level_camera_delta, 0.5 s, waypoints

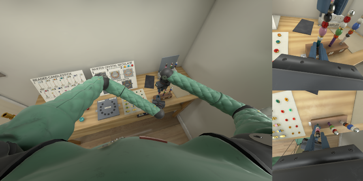R 215 674 456, 0 100 0, 94 0 34, 21. L 214 776 450, 16 33 93, 98 0 -17, 10. Base. Camera 846, 0 83 56, 100 0 0

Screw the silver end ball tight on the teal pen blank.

R500499499500378500500 L500500500500500500490 B500500500
